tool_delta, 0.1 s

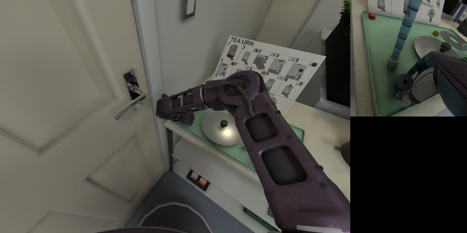R 49 508 408, -5 95 30, 99 0 16, 19, tips 12 16 105, 12 60 105, 5 37 62, -8 34 55, -18 33 50. Base. Head 11 50. Camera 526, 0 76 65, 100 0 0

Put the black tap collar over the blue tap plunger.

R500500500500500500484t500508498i501492498m500500498r500500498l500500498 B500500500
